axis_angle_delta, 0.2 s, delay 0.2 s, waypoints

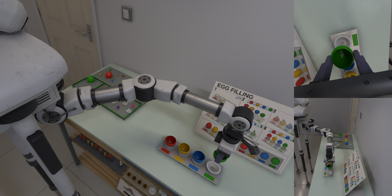R 559 -595 124, 0 0 -100, -100 -2 0, 49. Base. Camera 43 -550 761, 64 41 -65, 58 -82 5

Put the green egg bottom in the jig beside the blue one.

position: 0.0 0.0 -3.0; rotation: -0.64 -0.16 -0.76 0.3; gripper: 4.8
base: 0.0 0.0 0.0
